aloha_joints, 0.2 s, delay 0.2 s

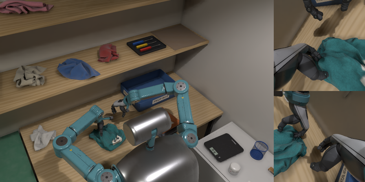R joints 134 31 -118 105 84 -47 53, 570 -80 123, 0 1 -100, 89 45 0, 51, tips 15 14 124, 21 80 125, 4 80 126. L joints 106 25 -91 93 80 -78 49, 545 66 54, -31 9 -95, -89 33 32, 51, tips 15 -14 124, 21 -79 126, 4 -80 126. Torso joints 198. Base. Camera -443 471 1311, 63 -43 -65, -53 -85 4
[1.852, 0.444, -1.581, 1.629, 1.392, -1.355, 0.863, 0.53, 0.015, -0.014, 0.124, 0.021, -0.079, 0.126, 0.004, -0.080, 0.126, 2.338, 0.543, -2.051, 1.831, 1.461, -0.822, 0.918, 0.53, 0.015, 0.014, 0.124, 0.021, 0.080, 0.125, 0.004, 0.080, 0.126, 0.198, 0.000, 0.000, 0.000]

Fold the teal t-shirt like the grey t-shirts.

[1.844, 0.446, -1.606, 1.635, 1.381, -1.328, 0.873, 0.53, 0.015, -0.014, 0.124, 0.021, -0.080, 0.125, 0.004, -0.080, 0.126, 2.338, 0.541, -2.056, 1.841, 1.446, -0.826, 0.949, 0.53, 0.015, 0.014, 0.124, 0.021, 0.080, 0.125, 0.004, 0.080, 0.126, 0.199, 0.000, 0.000, 0.000]
